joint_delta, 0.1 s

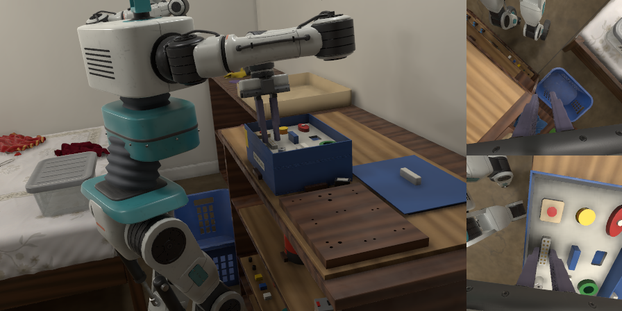R joints 96 47 -97 133 -85 97 20, 296 -208 118, -9 -19 -98, 91 -42 0, 23. L joints 118 70 -103 118 105 -98 75, 375 319 215, 0 0 -100, -46 89 0, 25. Torso joints 350. Base. Camera -472 -1097 510, 54 76 -35, 79 -61 -10

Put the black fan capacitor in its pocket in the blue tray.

R531503530499551526497500 B500500500
